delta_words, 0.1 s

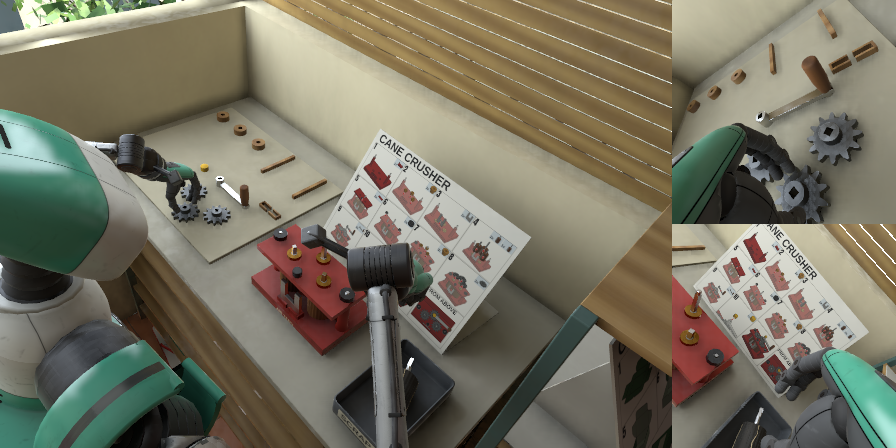R 127 588 449, 0 100 0, 52 1 86, 44, tips 15 17 124, 23 76 126, 6 77 126, -10 40 66, -21 39 59. L -302 803 894, 0 100 -2, -53 -2 -85, 34, tips 15 -22 124, 23 -71 126, 7 -71 125, -10 -40 66, -21 -39 59. Base. Camera 846, 6 68 73, 100 -9 0

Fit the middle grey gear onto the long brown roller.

R right 0 open 1t500499500m500500500r500500500l500500500 L down 14 near 1 tipaway 0 close 5t500495499i500503499m500502499r500500500l500500500 B500500500
